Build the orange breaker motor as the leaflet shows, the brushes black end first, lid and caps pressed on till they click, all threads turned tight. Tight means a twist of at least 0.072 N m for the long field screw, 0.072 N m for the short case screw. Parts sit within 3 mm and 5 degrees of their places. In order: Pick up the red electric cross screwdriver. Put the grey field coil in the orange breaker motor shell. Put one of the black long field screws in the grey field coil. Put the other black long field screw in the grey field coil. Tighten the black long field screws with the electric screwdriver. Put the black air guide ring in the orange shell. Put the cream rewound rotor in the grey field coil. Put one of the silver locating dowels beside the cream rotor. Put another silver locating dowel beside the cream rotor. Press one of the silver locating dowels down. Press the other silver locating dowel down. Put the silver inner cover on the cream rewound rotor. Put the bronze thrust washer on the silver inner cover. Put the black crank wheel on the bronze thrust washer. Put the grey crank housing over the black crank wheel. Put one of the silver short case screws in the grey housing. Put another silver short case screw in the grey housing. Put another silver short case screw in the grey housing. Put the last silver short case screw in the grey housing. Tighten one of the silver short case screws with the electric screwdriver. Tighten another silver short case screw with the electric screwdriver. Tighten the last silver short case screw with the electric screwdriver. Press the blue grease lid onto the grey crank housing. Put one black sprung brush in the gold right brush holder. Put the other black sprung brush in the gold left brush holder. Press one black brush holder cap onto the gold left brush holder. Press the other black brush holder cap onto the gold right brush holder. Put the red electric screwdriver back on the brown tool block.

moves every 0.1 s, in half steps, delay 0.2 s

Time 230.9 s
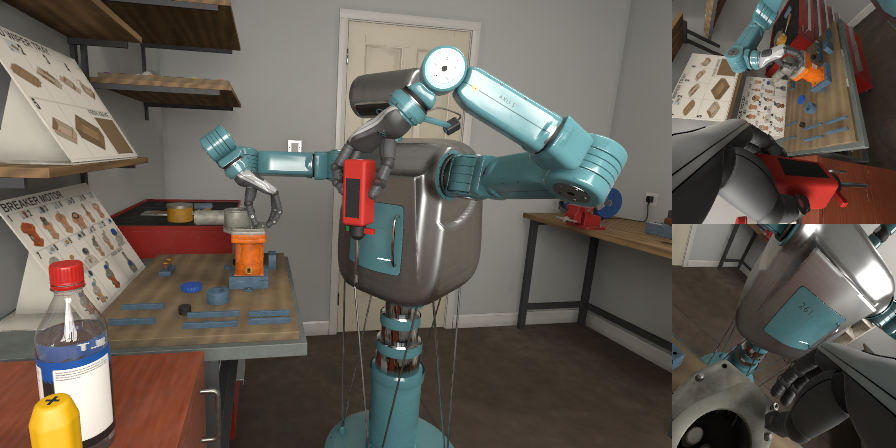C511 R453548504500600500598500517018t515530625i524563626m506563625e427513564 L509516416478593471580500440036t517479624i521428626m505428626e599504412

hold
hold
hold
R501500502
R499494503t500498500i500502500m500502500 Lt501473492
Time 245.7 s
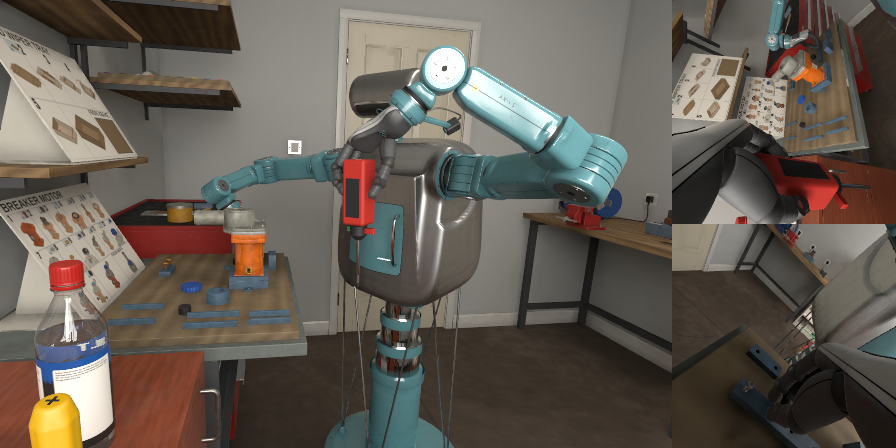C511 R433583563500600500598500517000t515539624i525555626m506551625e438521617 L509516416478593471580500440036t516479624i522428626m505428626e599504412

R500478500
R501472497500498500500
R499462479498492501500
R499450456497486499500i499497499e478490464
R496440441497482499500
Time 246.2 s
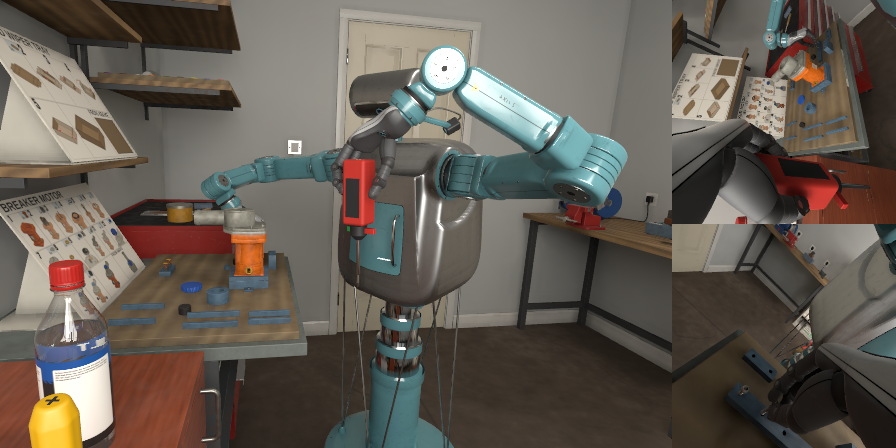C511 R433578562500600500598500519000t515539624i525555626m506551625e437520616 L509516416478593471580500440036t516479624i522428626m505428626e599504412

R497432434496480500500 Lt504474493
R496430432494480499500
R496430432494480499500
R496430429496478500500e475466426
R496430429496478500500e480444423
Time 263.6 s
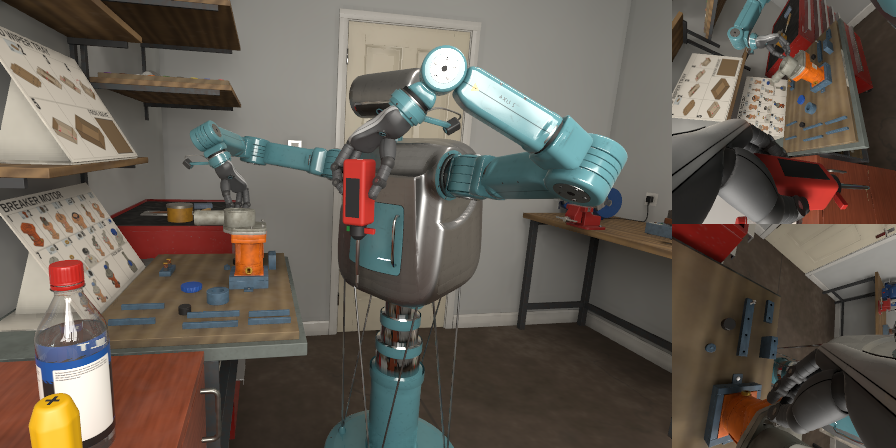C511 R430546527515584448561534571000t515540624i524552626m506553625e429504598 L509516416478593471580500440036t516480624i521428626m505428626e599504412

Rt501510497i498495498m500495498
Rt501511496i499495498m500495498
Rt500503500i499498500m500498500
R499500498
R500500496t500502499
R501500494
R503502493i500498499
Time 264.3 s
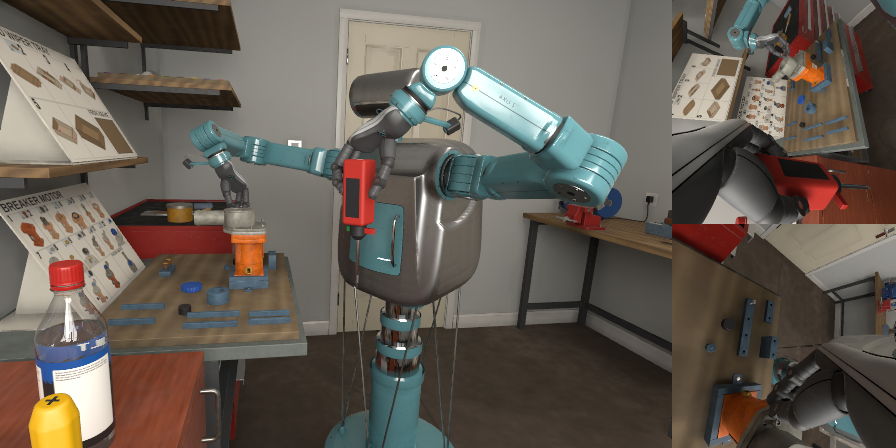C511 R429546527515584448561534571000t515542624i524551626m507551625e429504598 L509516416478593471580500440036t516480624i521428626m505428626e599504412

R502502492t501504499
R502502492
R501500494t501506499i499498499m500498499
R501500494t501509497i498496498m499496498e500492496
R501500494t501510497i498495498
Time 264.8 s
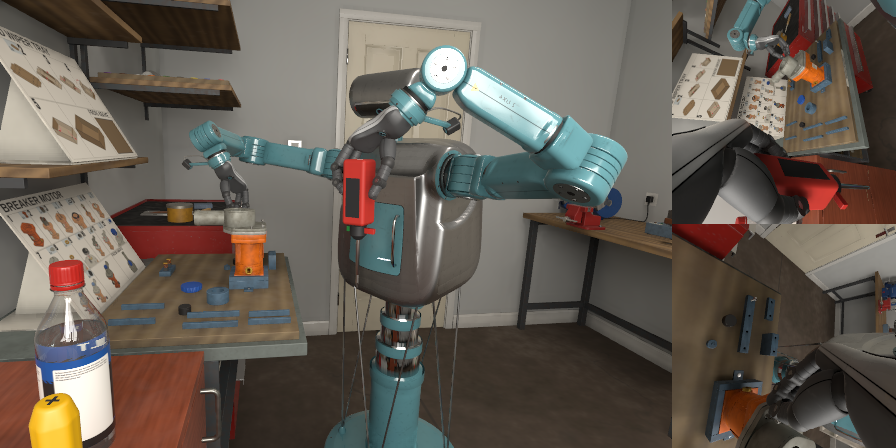C511 R430546525515584448561534571000t515542624i524550625m506550625e429504596 L509516416478593471580500440036t516480624i521428626m505428626e599504412

Rt501510496
Rm500496498
hold
hold
hold
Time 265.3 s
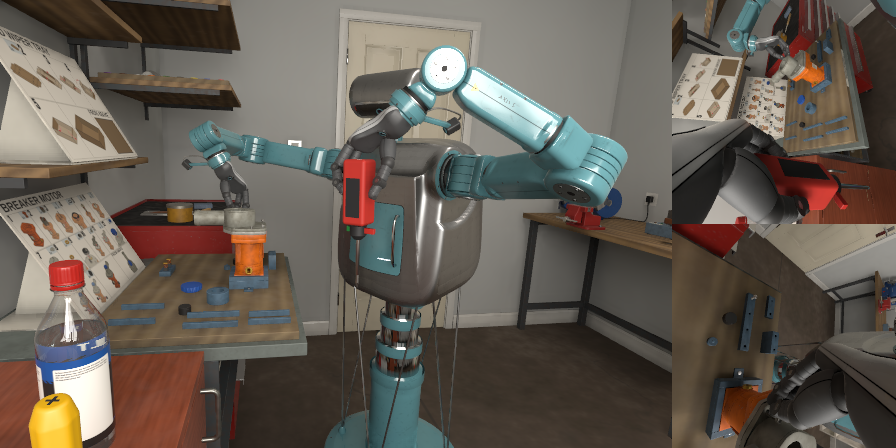C511 R430546524515584448561534571000t515544624i523551625m506550625e429503596 L509516416478593471580500440036t516480624i521428626m505428626e599504412

R501500497
Rt501505499i499496499m500497499
R501500497t500502499i500498499m500499499
Rt501506498i499496498m500497498
Rt501508497i499495498m499496498
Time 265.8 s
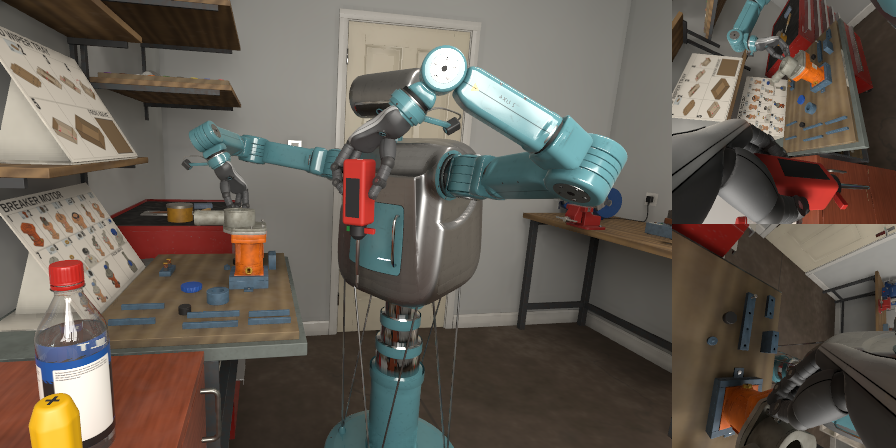C511 R430546523515584448561534571000t515543624i524551626m506550625e429503595 L509516416478593471580500440036t516480624i521428626m505428626e599504412

Rt501510497
hold
Rt501509497m500496498
Ri498495498
R500500504t501508497
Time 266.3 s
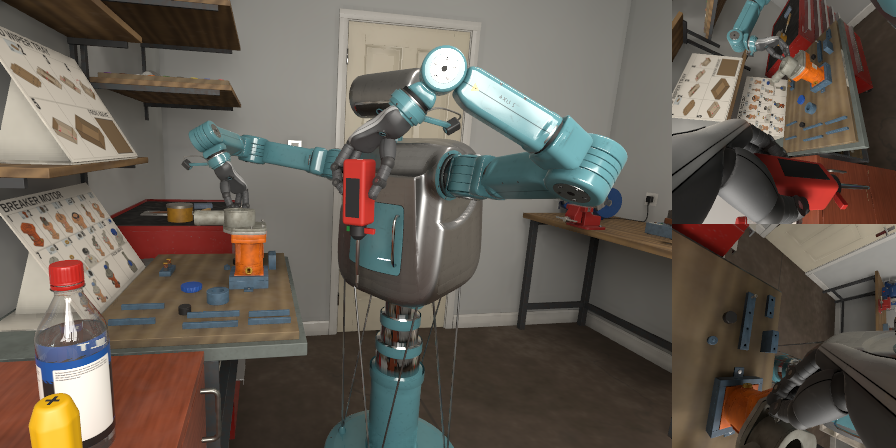C511 R430546523515584448561534571000t515544624i524550625m506550625e429503595 L509516416478593471580500440036t516480624i521428626m505428626e599504412

R500500507
R498500508t500505498i499496499m500498499
R498500508t500502499i500498499m500499499
Rt500501499i500498499m499500500
R499500503
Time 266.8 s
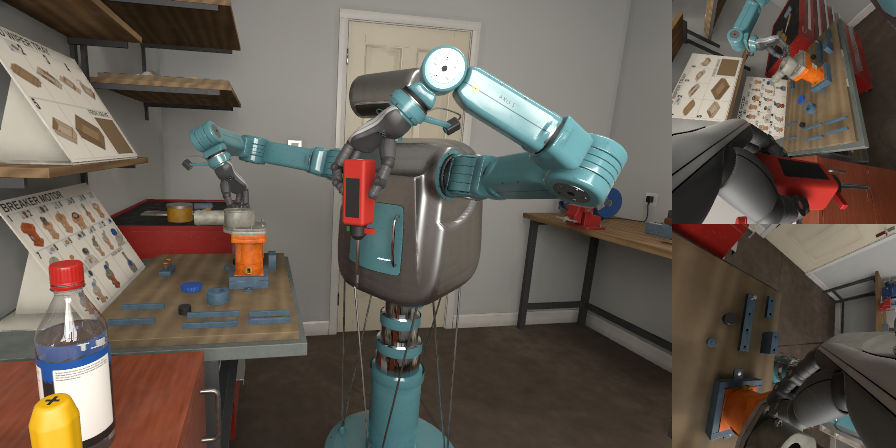C511 R430546524515584448561534571000t515543624i524551626m507550625e429504596 L509516416478593471580500440036t516480624i521428626m505428626e599504412

hold
hold
R502520529511514498500
R504542559521528496500t500498500i500503500m500503500
R505554577527536498500t500490501i500510501m501510501 Lm499507498
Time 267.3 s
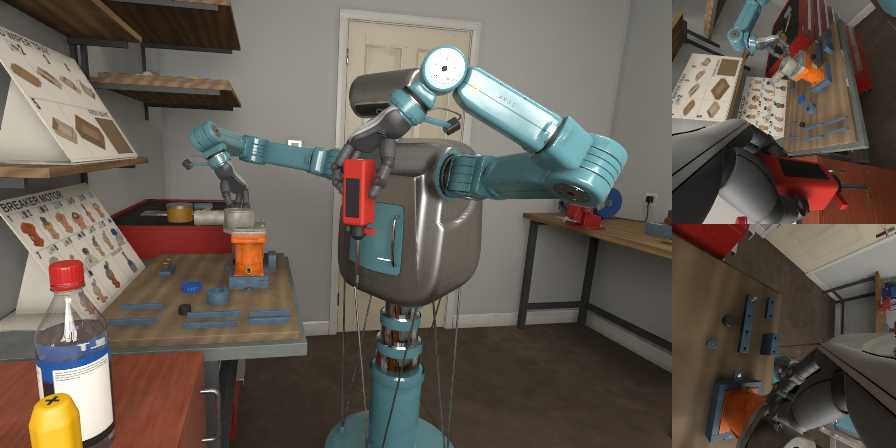C511 R430548527513585450564531570000t515542624i524550625m505551625e429504598 L509516416478593471580500440036t516480624i521428626m505428626e599504412

R505558584531538497500t500486501i499511500m501515500
R507562587533540496500t500487500i500513500
R506562586533540496500t500492500i500509500
R503562585531540497500
R504560582530538495500
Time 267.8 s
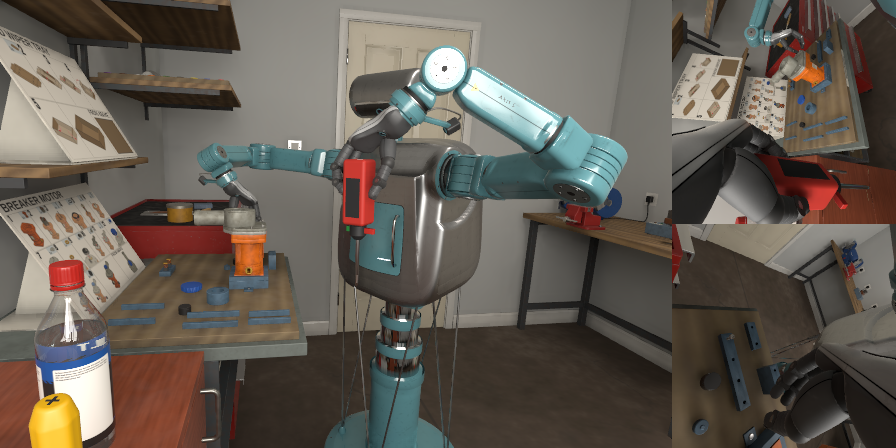C511 R431564550502596472586512549021t515529624i524564625m506565625e435510613 L509516416478593471580500440036t516480624i521428626m504428626e599504412

R504554575528534497500
R502546564525530499500
R502538553520524497500
R502530541515518498500
R500516523509510499500
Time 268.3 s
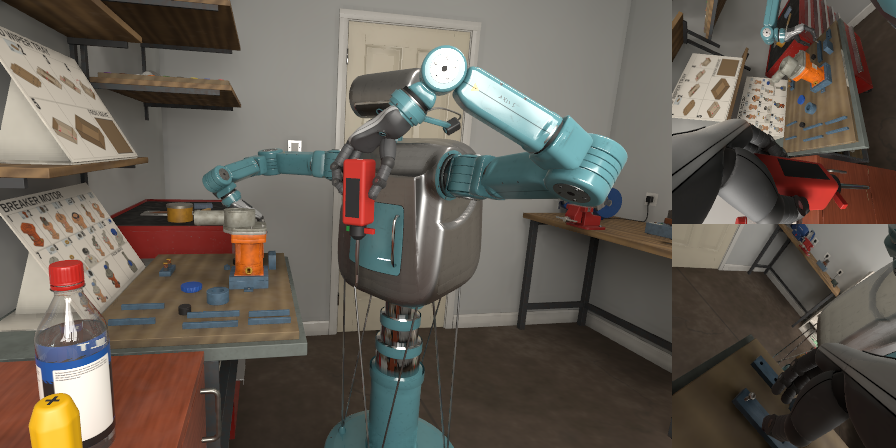C511 R432578570500600496597501523024t515527624i524566626m506566625e441514622 L509516416478593471580500440036t516480624i521428626m504428626e599504412

R500506507
hold
hold
R497512499
R497524499500502500500
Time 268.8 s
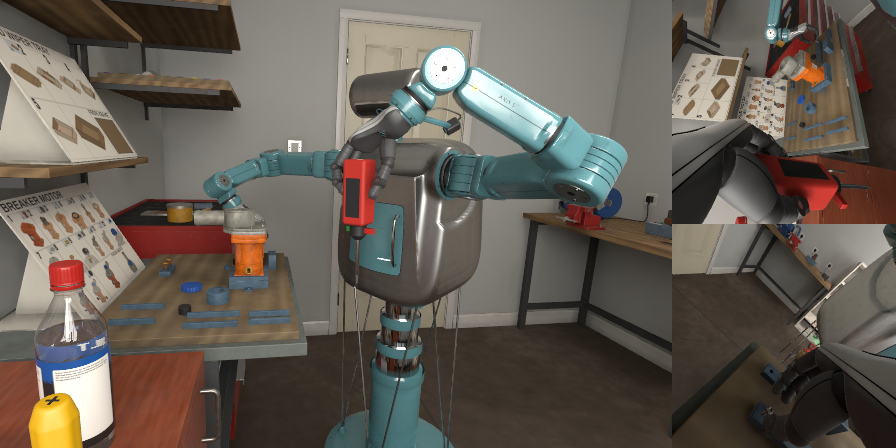C511 R432580573500600500598500518024t515527624i524566626m506566625e442515623 L509516416478593471580500440036t516480624i521428626m504428626e599504412

R498520501
R500508500500500500500
R500500500
hold
hold
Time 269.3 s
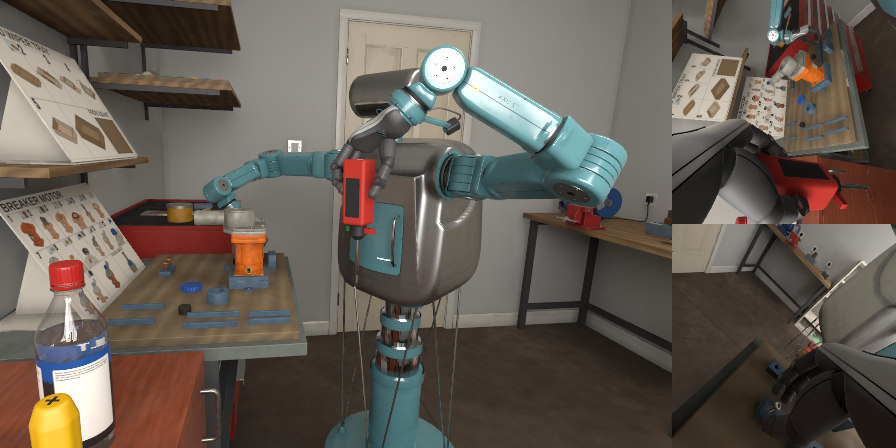C511 R431583573500600500598500517024t515527624i524566626m506566625e441516622 L509516416478593471580500440036t516480624i521428626m504428626e599504412

hold
Rt500506500i500494500m500495500
hold
Ri500494500
Rt500505500i500494500m500495500
Rt500504500i500494500m500495500
Rt500504500i500494500m500495500
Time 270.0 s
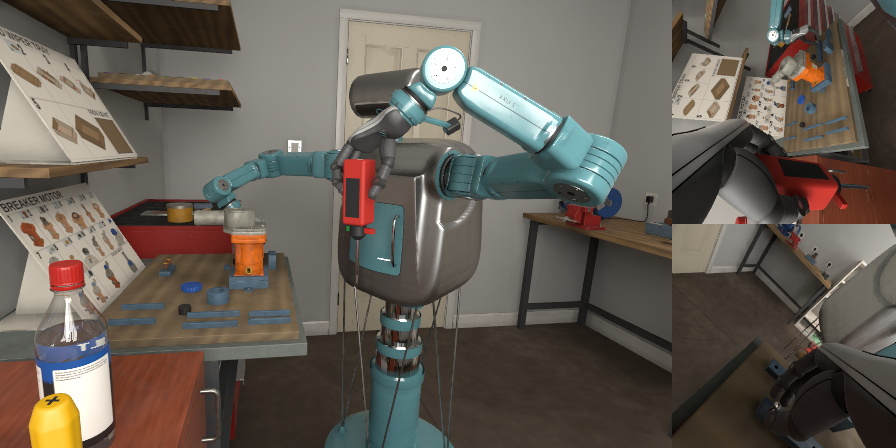C511 R431583573500600500598500518012t515533624i524560626m506561625e441515622 L509516416478593471580500440036t516480624i521428626m504428626e599504412

Rt500505500i499493500m500495500
Rt500505500m500495500
Rt500505500m500495500
Rt500503499i499496498m500499499
Rt500504498
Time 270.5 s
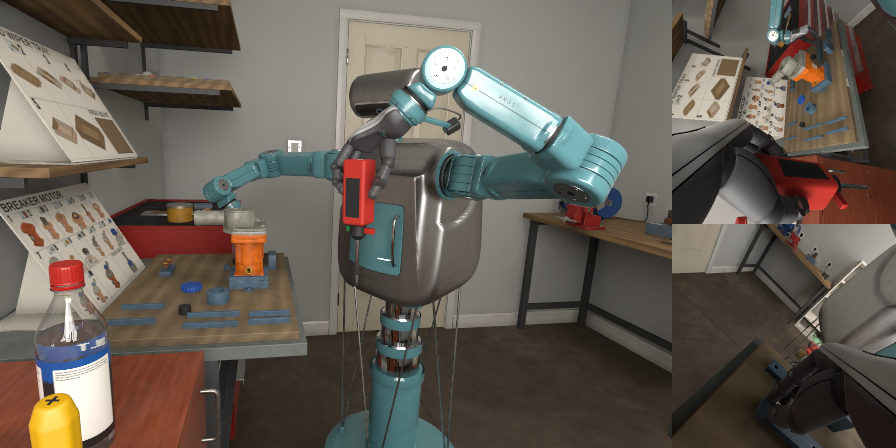C511 R431583573500600500598500518001t515537625i524553626m507554626e441515622 L509516416478593471580500440036t516480624i521428626m504428626e599504412

Ri500498499
Rm500499499
Rm500498499
Lt501474493
hold
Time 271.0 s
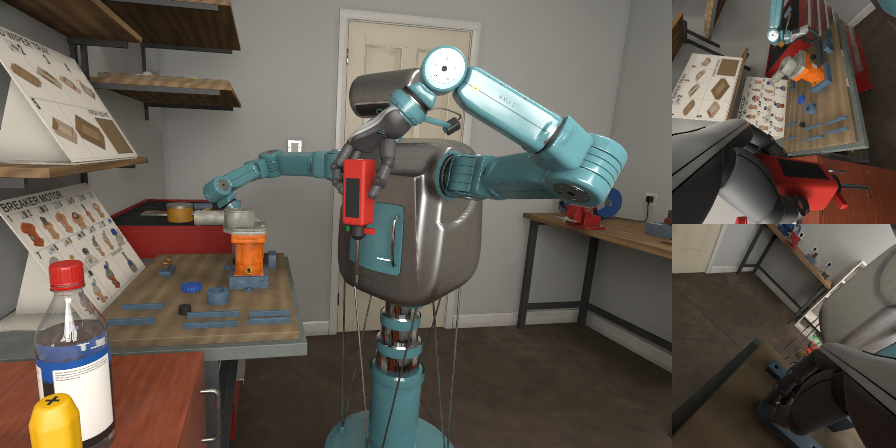C511 R431583573500600500598500517000t515538624i524552626m507555625e441515622 L509516416478593471580500440036t516480624i521428626m504428626e599504412

hold
hold
R500492500
R500482500
R500476500
R502472499500502500500
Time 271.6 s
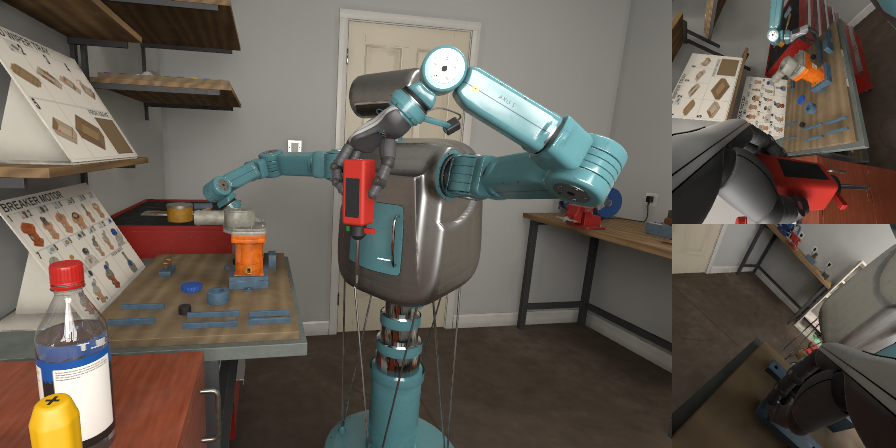C511 R431582573500600500598500518000t515538624i524552626m507555625e441515622 L509516416478593471580500440036t515480624i521428626m504428626e599504412

R502452487500514500500
R500428474498528501500
R502412466498538501500
R503402463498542501500
R503398463498542501500
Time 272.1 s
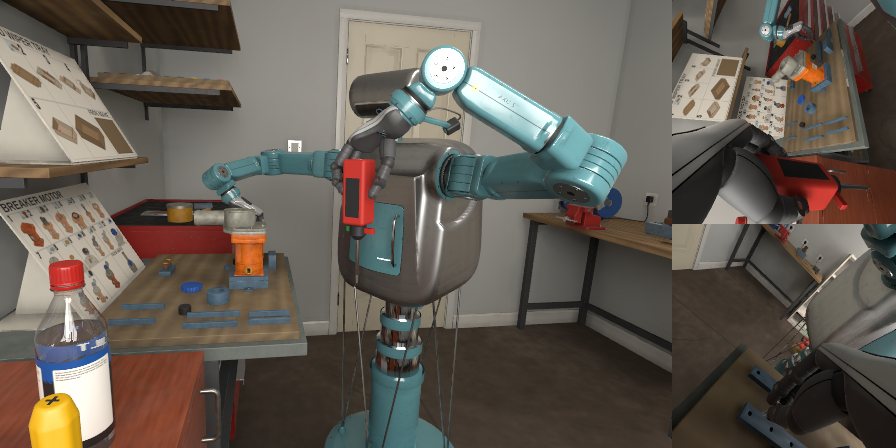C511 R431569569499600499600501504000t515538624i524552626m507555625e443513624 L509516416478593471580500440036t515480624i521428626m504428626e599504412

R502398461498544501500
R503398458497546502500e498476497 Le499500498
R503402456497548502500
R504414453498550501500
R504430450498554501500
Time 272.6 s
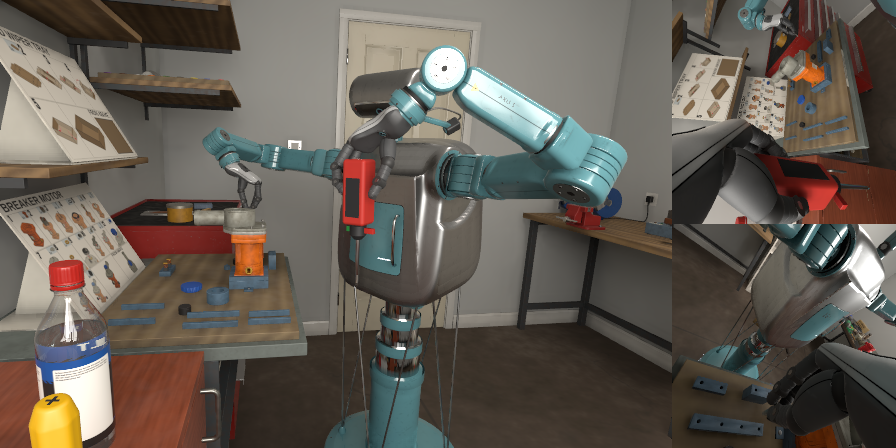C511 R432541558497600498593503463000t515538624i524552626m507555625e442508624 L509516416478593471580500440036t515480624i521428626m504428626e598504412

R503444449499556503500
R504458450499556503500
R504468450499556503500
R503476449500556504500
R503482449500556504500e498480489
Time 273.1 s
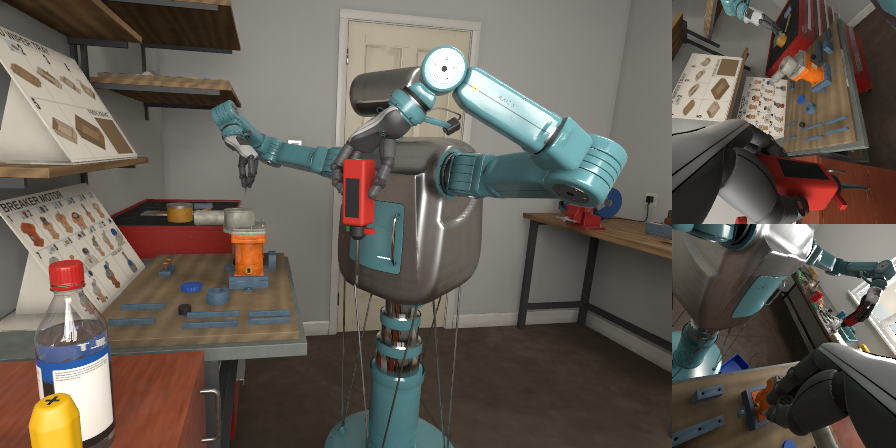C511 R433525545494600500564504423000t515538624i524552626m507555625e441505621 L509516416478593471580500440036t515480624i521428626m504428626e599505412

R503488449500556504500e497474488
R503492449499556503500e494476483 Le503498501
R503494449499556503500e489478474
R503496449500558504500
R503500449500558504500
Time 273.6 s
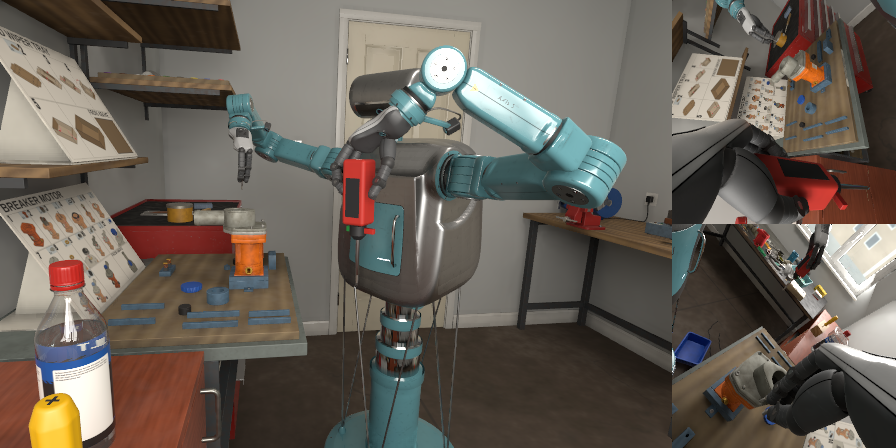C511 R434522531491599506517507402000t515538624i524552626m507555625e438498616 L509516416478593471580500440036t515480624i521428626m504428626e599505412

R503500449499556503500
R503500449499556503500
R503500449502556503500
R503502449502556503500
R503502449500556504500e498448424
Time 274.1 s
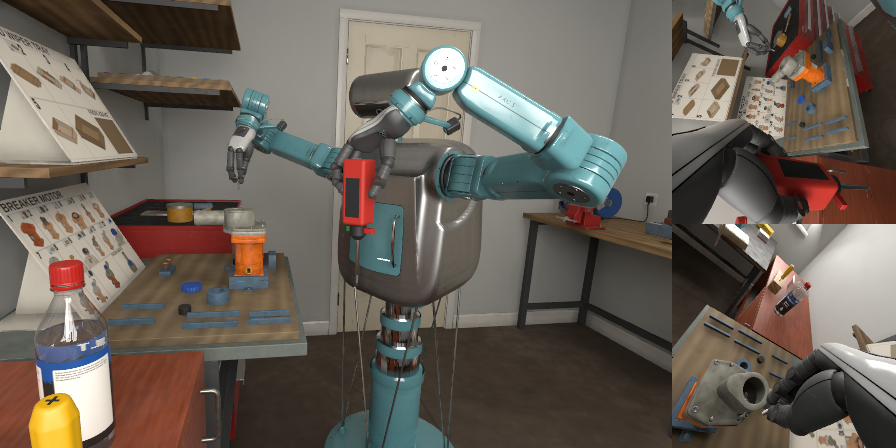C511 R434521517492599511465508407000t515538624i524552626m507555625e434489602 L509516416478593471580500440036t515480624i521428626m504428626e599505412

R503508449500556504500
R502524450500556504500
R501546452501552502500
R501562464501540502500
R502572477501526502500
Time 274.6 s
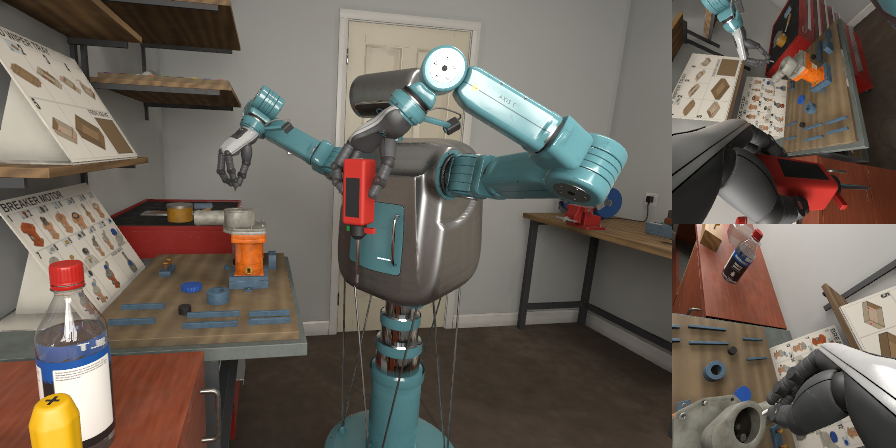C511 R435525504496599517423507436000t515538624i524552626m507555625e434479580 L509516416478593471580500440036t515480624i521428626m504428626e599504412

R501566490500514500500e495512473
R500552496e494514487
R502528499
R503510501498500501500
hold
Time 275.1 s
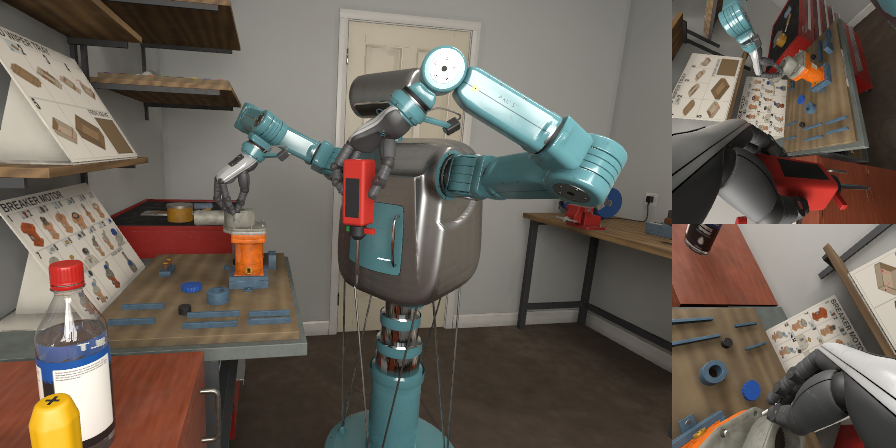C511 R436541499499598518414508450000t515538624i524552626m507555625e432482572 L509516416478593471580500440036t515480624i521428626m504428626e599505412

hold
hold
Rt501502500m499497499
R498498501
hold
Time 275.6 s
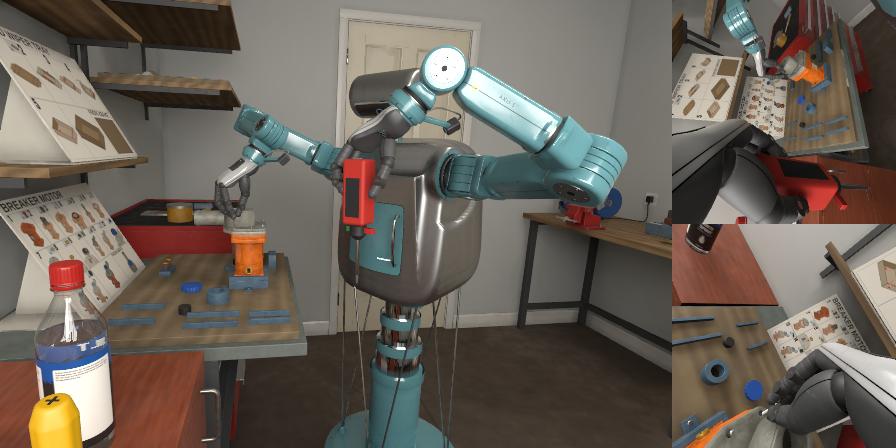C511 R436541499498598517413507450000t515538624i524552626m507555625e432482572 L509516416478593471580500440036t515480624i521428626m504428626e599504412

hold
hold
R500504500499498498500
R500508500499494498500
R500510500499494498500
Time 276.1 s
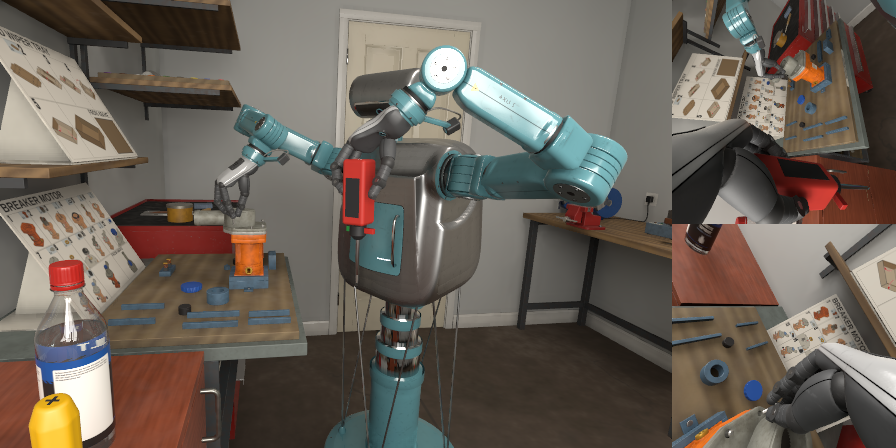C511 R436542499498599517414507450000t516538625i524551626m506554625e432483572 L509516416478593471580500440036t515480624i521428626m504428626e599504412

R501510502497498499500t500504498m500499499
R502510503494500499500
R500510504494500499500
hold
hold
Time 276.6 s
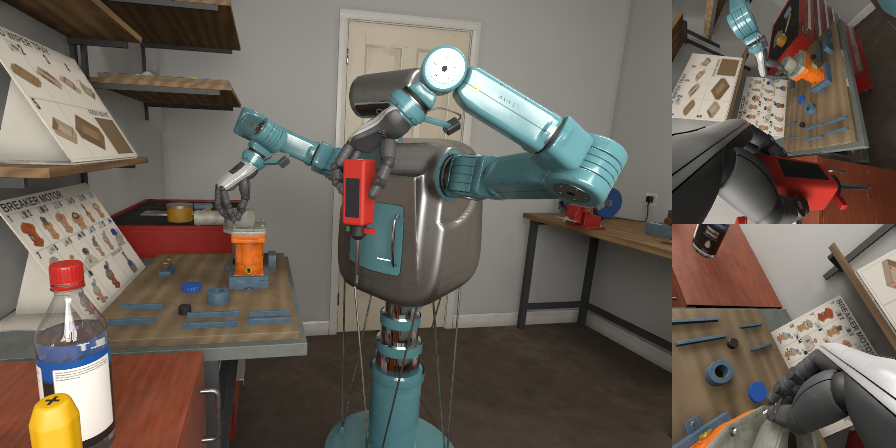C511 R436544500499599514415507448000t516539624i524552626m506554625e431485574 L509516416478593471580500440036t515480624i521428626m504428626e599504412

hold
hold
R504500500495498510500
R507502500490498518500
R506502501492498514500
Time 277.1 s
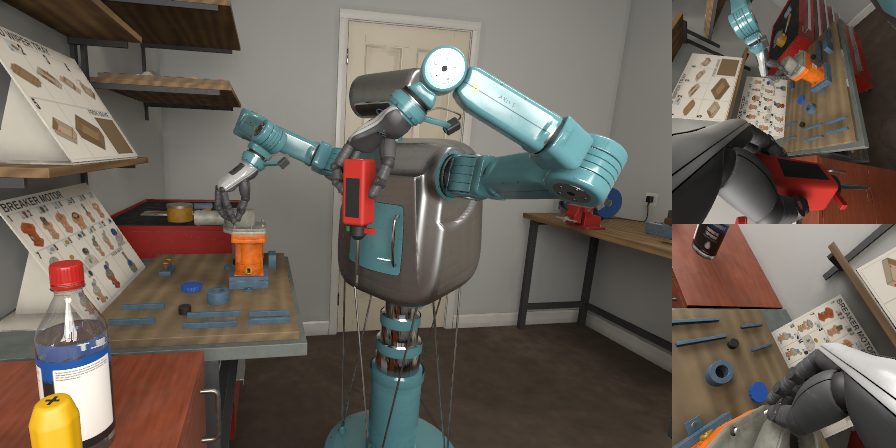C511 R436545500496599512415503447000t516539624i524551626m506554625e431485575 L509516416478593471580500440036t515480624i521428626m504428626e599504412

hold
R500500500
hold
hold
R498502501
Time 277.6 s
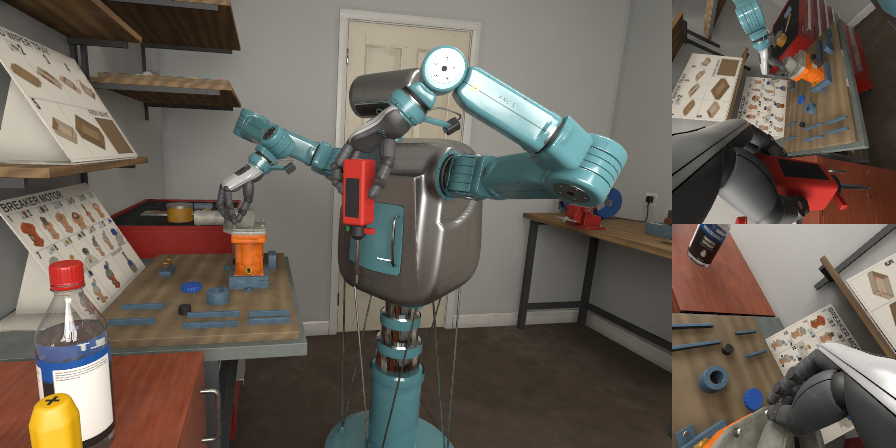C511 R436545499490599509416496446000t516539624i524551626m506554625e431485574 L509516416478593471580500440036t515480624i521428626m504428626e599504412

R499504503
R499504503497500499500
R499504503
R499504503497500499500
R501504502497500499500
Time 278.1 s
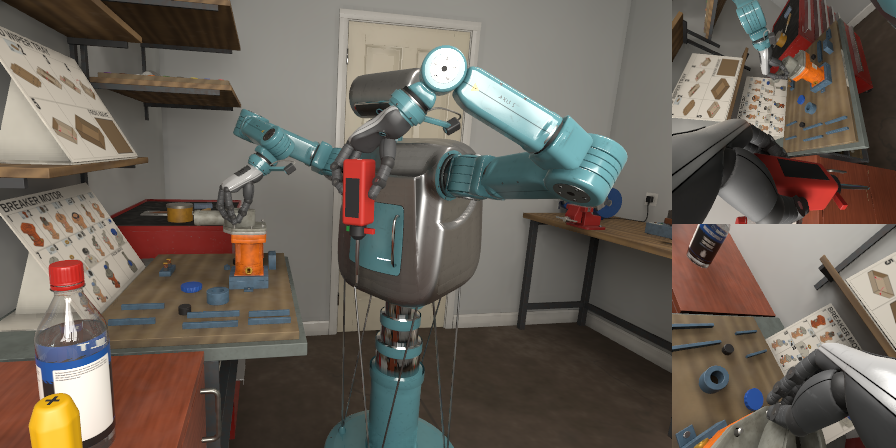C511 R436545500490599508416496446000t516539624i524551626m506554625e431486575 L509516416478593471580500440036t515480624i521428626m504428626e599504412

R501504502497500499500
R499504503497500499500
hold
hold
hold
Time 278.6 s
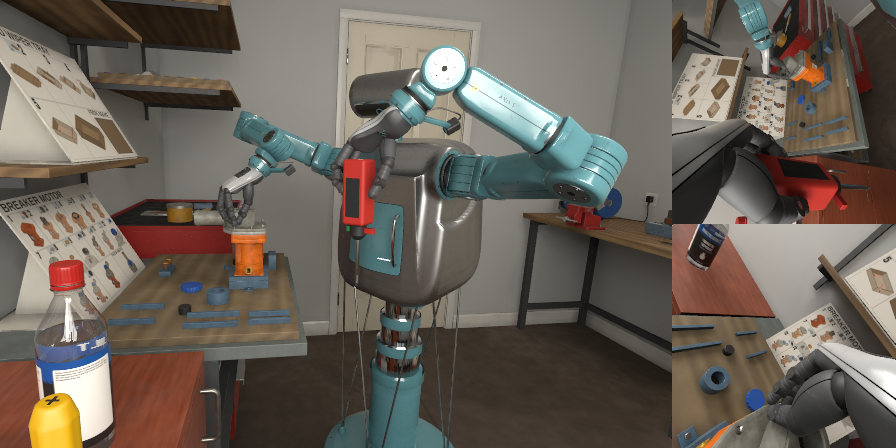C511 R436546500491599505416495446000t516539624i524551626m506555625e431487577 L509516416478593471580500440036t515480624i521428626m504428626e599504412

R501502502496504500500
R502504503491506501500
R502504503493504500500
R501504502t500502500i499498499m500499500
R500504500
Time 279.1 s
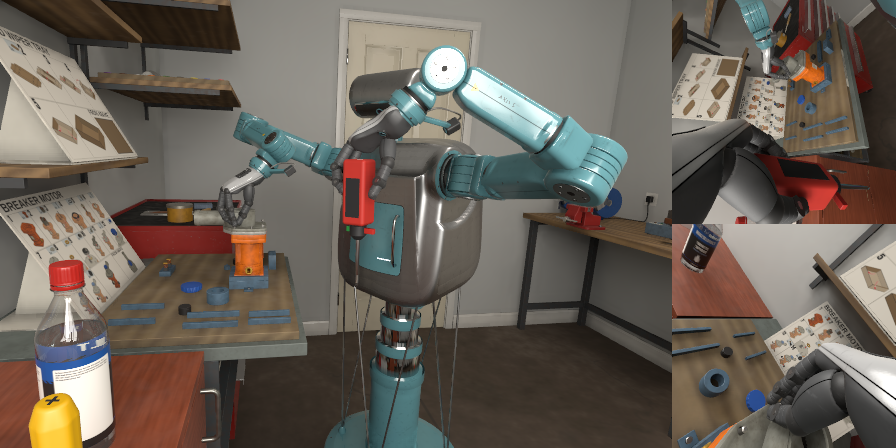C511 R436547500491600502414493449000t516539624i524551626m506555625e430488577 L509516416478593471580500440036t515480624i521428626m504428626e599504412

R500504500
hold
hold
hold
hold
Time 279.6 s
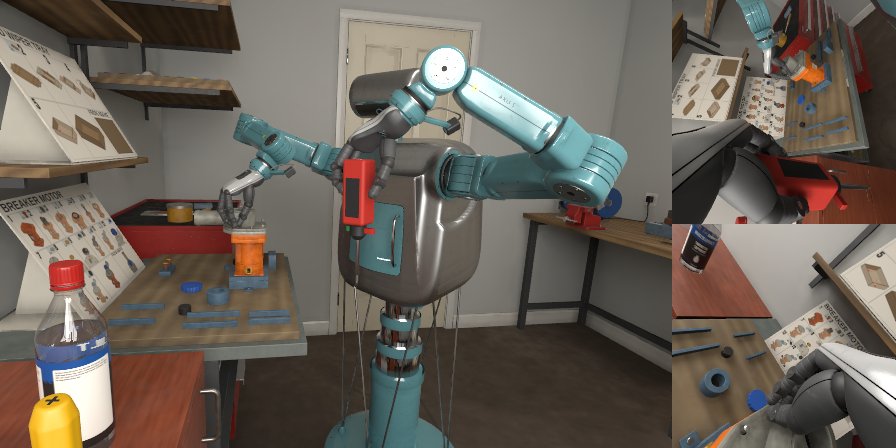C511 R436548500491600501414493449000t516538624i524551625m506555625e430488577 L509516416478593471580500440036t515480624i521428626m504428626e599504412

hold
hold
hold
hold
hold
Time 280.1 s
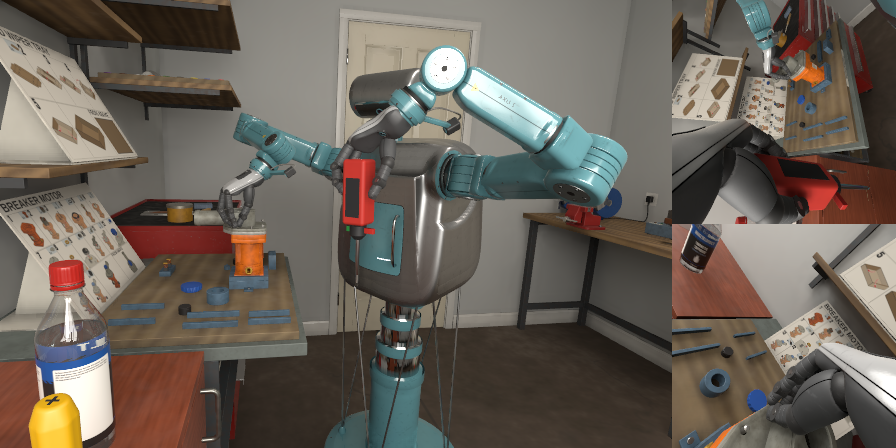C511 R436548500491600501414493449000t516538624i524551625m506555625e430488577 L509516416478593471580500440036t515480624i521428626m504428626e599504412

Ri500499500m500498499
Rt500501500i500499500m500499500
Rt500499500i500500499m500501500
Ri500501500
Rt500498500i500503500m500502500
Rt500498500i500503500m500503500
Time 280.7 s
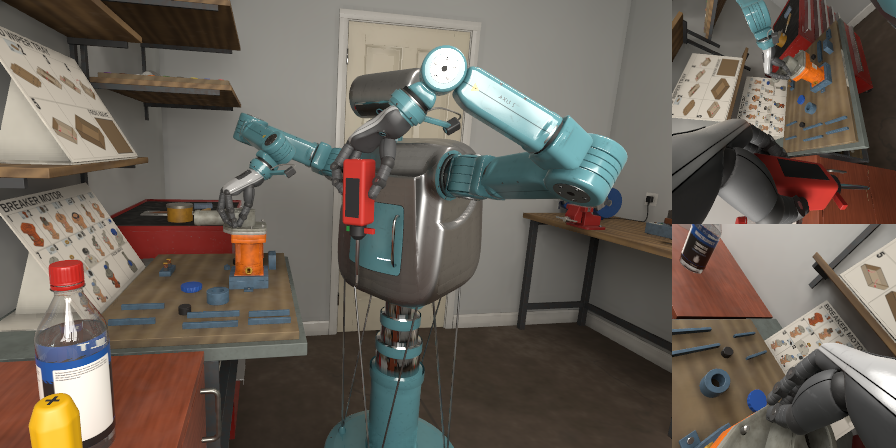C511 R436548500491600501414493449001t516537625i524551625m506556626e430488577 L509516416478593471580500440036t515480624i521428626m504428626e599504412

Rt500496500i500505500m500505500
Ri500508500
Rt500497500m500502500
hold
hold
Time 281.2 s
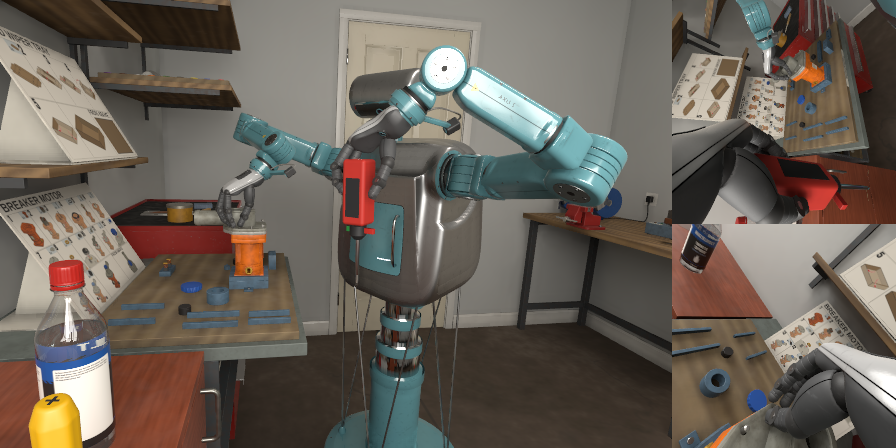C511 R436548500491600501414493449011t515534624i524558625m506561625e430488577 L509516416478593471580500440036t515480624i521428626m504428626e599504412

R501486497
R502464492e507478500
R502446487e512468497
R503440486e514466496
R503454489e510478496
